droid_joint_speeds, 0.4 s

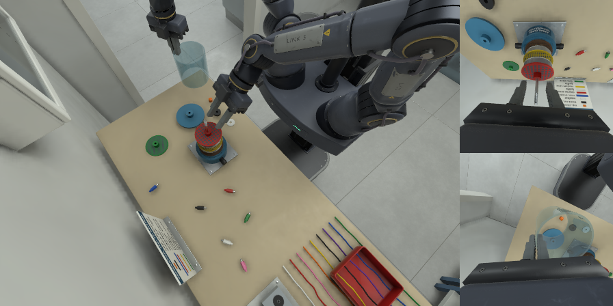R joints 24 7 11 98 -22 71 -35, 396 -368 211, 0 0 -100, -48 88 0, 4. L joints -40 34 14 108 -74 49 94, 449 -75 189, 64 -6 -77, 10 100 0, 41. Torso joints 515. Base. Camera 619 238 746, -22 -33 -92, -79 62 -3

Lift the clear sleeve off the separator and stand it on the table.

[0.22, 0.21, -0.20, 0.28, -0.06, -0.60, -0.20, 1.00, 0.00, 0.00, 0.00, -0.01, 0.00, 0.00, 0.00, 0.63, 0.000, 0.000, 0.000, 0.000]
